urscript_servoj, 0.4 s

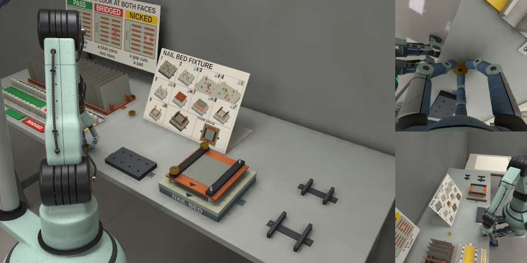R joints -51 21 118 -15 35 65, 245 331 25, 0 0 -100, 100 -4 0, 22, tips 0 -19 146, 15 9 146, -18 10 146. Torso joints 179. Base. Camera -411 -712 853, 65 51 -56, 60 -80 -4
servoj([-0.8895, 0.3584, 2.0575, -0.2533, 0.6157, 1.1310])
rq_move(215)
set_thumb([0.000, -0.019, 0.146])
set_index([0.015, 0.009, 0.146])
set_middle([-0.018, 0.010, 0.146])
set_torso([0.179])
set_base([0.000, 0.000, 0.0000])

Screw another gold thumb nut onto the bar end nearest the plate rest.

servoj([-0.7533, 0.1832, 2.2333, -0.2335, 0.5919, 0.6822])
rq_move(242)
set_thumb([0.000, -0.004, 0.139])
set_index([-0.004, -0.001, 0.135])
set_middle([0.003, -0.001, 0.134])
set_base([0.000, 0.000, 0.0001])
